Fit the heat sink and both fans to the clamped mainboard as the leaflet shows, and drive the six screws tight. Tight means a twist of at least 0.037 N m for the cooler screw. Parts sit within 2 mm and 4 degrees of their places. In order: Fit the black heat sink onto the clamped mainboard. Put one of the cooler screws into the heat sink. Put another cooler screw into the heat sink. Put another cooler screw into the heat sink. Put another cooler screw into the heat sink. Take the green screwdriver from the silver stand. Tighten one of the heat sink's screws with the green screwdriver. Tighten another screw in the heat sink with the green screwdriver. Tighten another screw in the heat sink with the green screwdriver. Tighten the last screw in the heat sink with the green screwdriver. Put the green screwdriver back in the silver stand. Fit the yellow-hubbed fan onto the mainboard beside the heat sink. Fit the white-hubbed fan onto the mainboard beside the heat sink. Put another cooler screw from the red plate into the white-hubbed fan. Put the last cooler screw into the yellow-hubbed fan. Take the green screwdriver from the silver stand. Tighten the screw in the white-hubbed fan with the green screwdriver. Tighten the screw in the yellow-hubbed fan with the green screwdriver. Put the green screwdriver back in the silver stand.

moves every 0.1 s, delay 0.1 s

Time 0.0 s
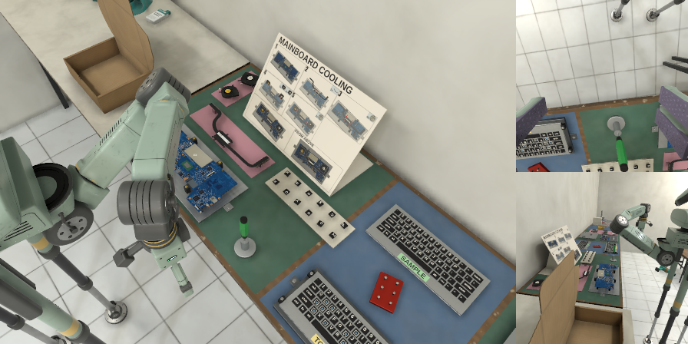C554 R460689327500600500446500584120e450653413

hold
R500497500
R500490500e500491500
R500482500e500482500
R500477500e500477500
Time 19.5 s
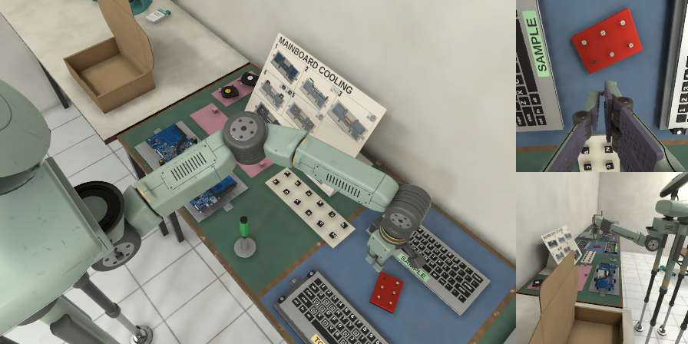C554 R571723349501600500419501441006e491662398

R443497536500502501500
R442499536500502501500
R442501536500502501500
R444501536500503501500
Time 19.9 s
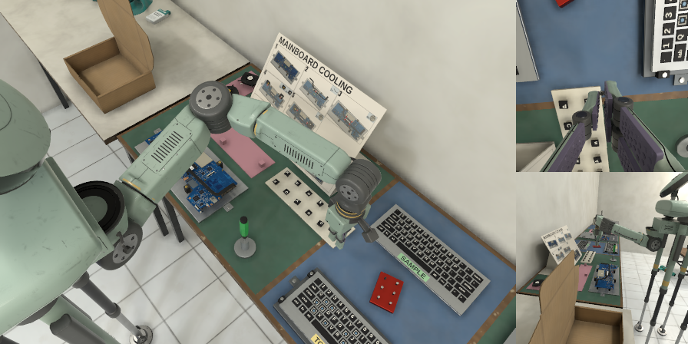C554 R548722363501600500418501443006e469659416

R443501537
R443500537500502502500
R443500537500502502500
R443500536499503501500
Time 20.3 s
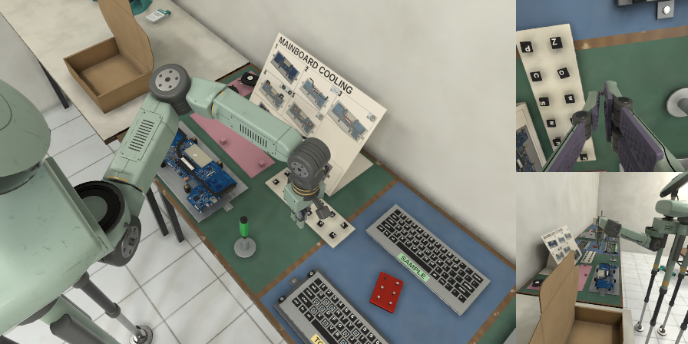C554 R524722378501600500416501446006e444658426

R443501536499503501500e430509513
R443501536500502501500e430511507
R443501536500502501500
R442500536500502501500
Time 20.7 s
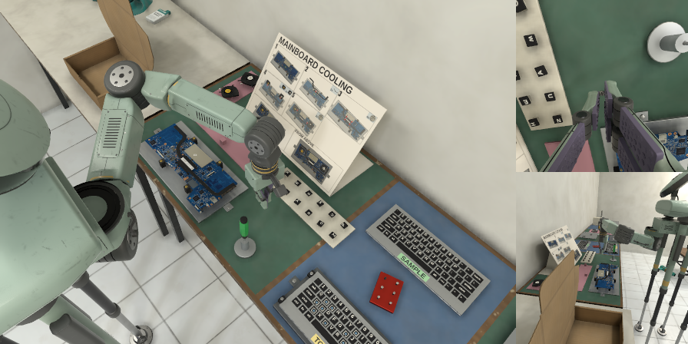C554 R501722392501600500414501449006e415662429

R441500537500502501500
R442500537500502501500
R443501536500503501500
R443500537500503501500
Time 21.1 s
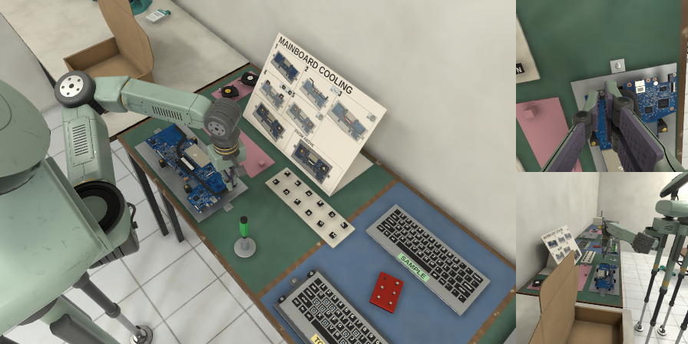C554 R478722407501600500412501452006e385668422

R443500537
R443501537500502501500
R447503534500502501500
R452506530500502501500
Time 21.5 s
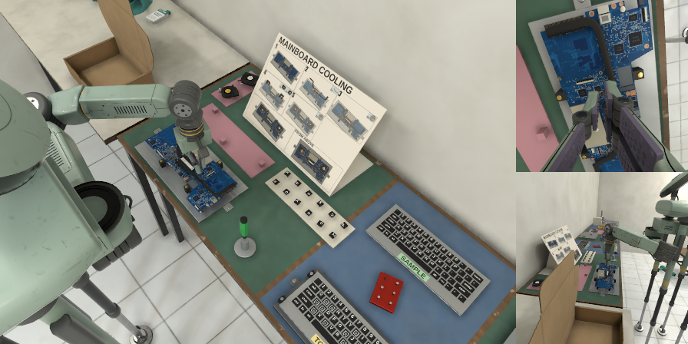C554 R455722421501600500411500455006e363674408

R463510524501502501500
R473513518
R485514511
R495512504500500500500
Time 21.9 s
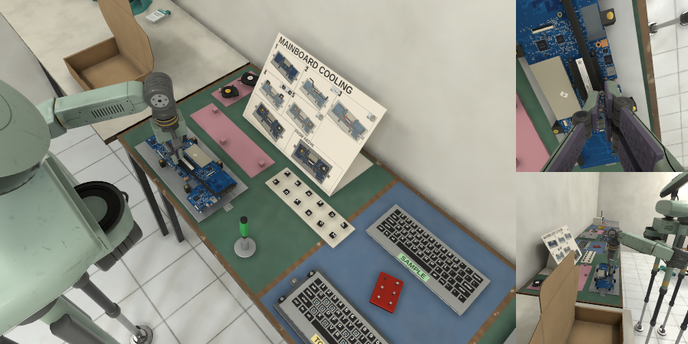C554 R441726430500600500410500457006e356679401

R499508501
hold
R500500500
hold
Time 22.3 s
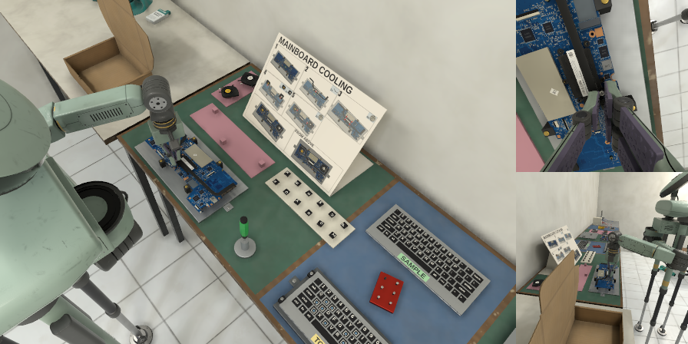C554 R440729430500600500410500457006e355680401

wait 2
R500501500
R500503500
R500503500
R500503500
hold
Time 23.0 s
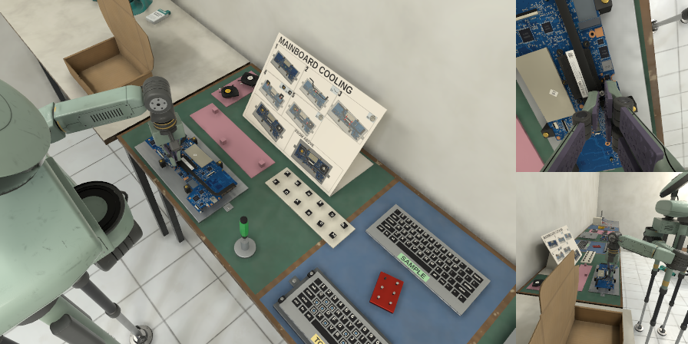C554 R440730430500600500410500457006e355680401

hold
hold
R500500500500500500506
hold
